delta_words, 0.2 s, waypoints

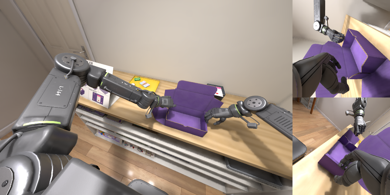R 368 485 296, -1 100 0, -92 -1 38, 26, tips 12 21 104, 18 59 105, 3 59 105, -10 59 102, -24 61 91. L 129 450 390, 23 80 55, -97 18 14, 15, tips 14 -20 91, 14 -59 92, 5 -36 62, -8 -34 55, -18 -33 50. Base. Camera 566, 0 70 72, 100 0 0

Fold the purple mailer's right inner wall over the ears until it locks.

R down 7 tipright 1 open 3t500500500i500506501m500501501r500500500l500500500 L left 1 down 1 open 1t500500500i500501500m500500500r500500499l500500499 B500500500
